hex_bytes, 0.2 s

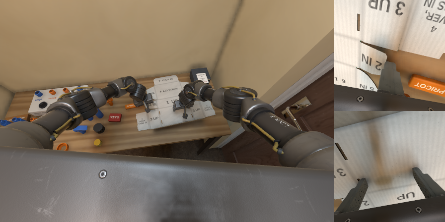R 95 817 459, -5 97 23, -97 0 -23, 88. L -131 803 473, 9 98 20, -97 13 -21, 0. Base. Head 4 62. Camera 834, 0 88 47, 100 0 0

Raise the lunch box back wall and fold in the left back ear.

8008008008008008003337EB78078691580C7D3FFF801800803800800
